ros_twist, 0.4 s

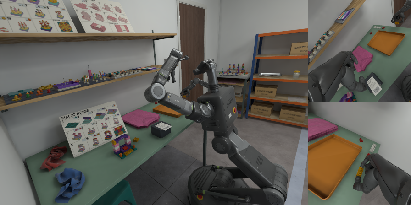R 535 -379 101, -5 39 -92, 99 13 0, 16, tips 18 25 107, 17 67 108, 6 45 62, -10 42 56, -22 42 51. L 339 148 402, 0 1 -100, -94 35 0, 28, tips 16 -17 106, 16 -77 107, 6 -44 74, -10 -40 66, -21 -39 60. Base. Camera -298 1020 648, 65 -68 -34, -75 -66 -9

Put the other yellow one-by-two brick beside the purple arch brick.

right_twist: {linear: {x: 0.000, y: 0.004, z: 0.002}, angular: {x: 0.00, y: 0.00, z: 0.00}}
right_gripper: {position: 0.001}
right_thumb: {thumb_x: -0.004, thumb_y: -0.001, thumb_z: 0.001}
right_index: {index_x: 0.000, index_y: 0.000, index_z: 0.000}
right_middle: {middle_x: 0.000, middle_y: 0.000, middle_z: 0.000}
right_ring: {ring_x: -0.001, ring_y: 0.003, ring_z: -0.003}
right_little: {little_x: 0.000, little_y: 0.000, little_z: 0.000}
left_twist: {linear: {x: 0.000, y: 0.005, z: -0.001}, angular: {x: 0.00, y: 0.00, z: 0.00}}
left_gripper: {position: 0.028}
left_thumb: {thumb_x: 0.000, thumb_y: 0.000, thumb_z: 0.000}
left_index: {index_x: 0.000, index_y: 0.000, index_z: 0.000}
left_middle: {middle_x: 0.000, middle_y: 0.000, middle_z: 0.000}
left_ring: {ring_x: 0.000, ring_y: 0.000, ring_z: 0.000}
left_little: {little_x: 0.000, little_y: 0.000, little_z: 0.000}
cmd_vel: {linear: {x: -0.060, y: 0.216}, angular: {z: 0.289}}
